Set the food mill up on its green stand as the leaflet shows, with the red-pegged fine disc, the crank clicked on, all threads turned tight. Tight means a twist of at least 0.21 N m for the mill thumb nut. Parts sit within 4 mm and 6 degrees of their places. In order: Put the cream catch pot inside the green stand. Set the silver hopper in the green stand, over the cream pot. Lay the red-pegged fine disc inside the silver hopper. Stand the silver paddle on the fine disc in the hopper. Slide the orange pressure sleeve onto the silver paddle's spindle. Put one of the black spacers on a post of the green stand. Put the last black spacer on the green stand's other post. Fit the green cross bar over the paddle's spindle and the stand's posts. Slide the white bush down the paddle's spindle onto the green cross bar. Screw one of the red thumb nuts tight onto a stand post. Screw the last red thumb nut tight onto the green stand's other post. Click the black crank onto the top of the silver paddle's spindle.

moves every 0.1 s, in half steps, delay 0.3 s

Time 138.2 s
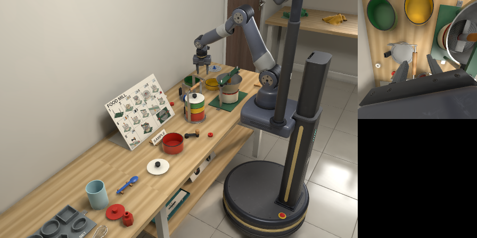C535 R526744722503599513598499482051e579635672

R390540521518452505500
R392548511520444506500
R392552500520438509500
R394556493519432512500
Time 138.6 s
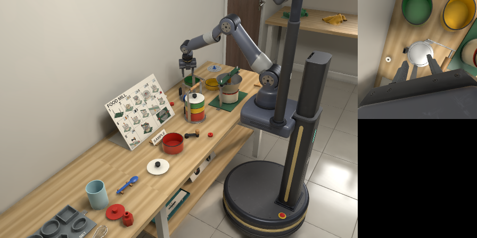C535 R502752729498597523599500510051e564649677

R397560487519432515500
R408562485517438515500
R441562490510458510500
R475558496505482506500
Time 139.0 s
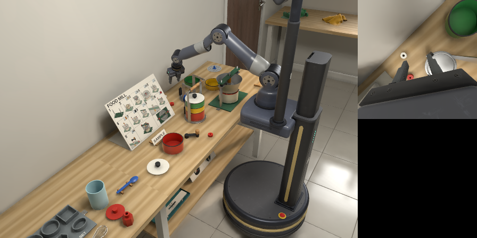C535 R481762730483594531588500547051e553662677

R494536500501494504500
R503510500
R504498502
hold
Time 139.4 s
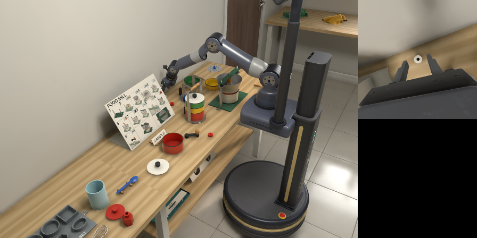C535 R464777727465589530564499577051e546674679

hold
hold
R504496499
hold
hold
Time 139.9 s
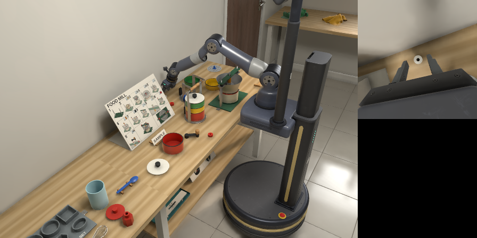C535 R464779727463588530563500577051e546675679

hold
R504520496
R506540492
R499546499
R490540510
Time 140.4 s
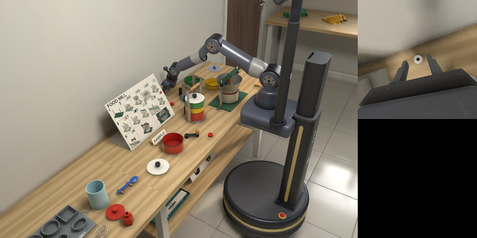C535 R464779727463588530563500577051e546674679

R493522510
R500506503
hold
R501498499
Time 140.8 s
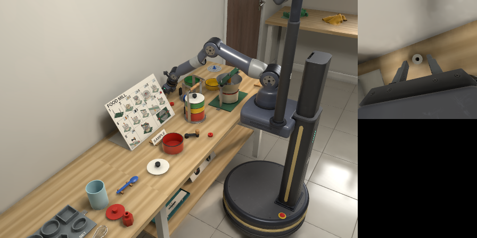C535 R463788727463588530563500577051e544681680

R500498500500500500460
R501498499500500500460
R503498500500500500460
R503498500500500500462
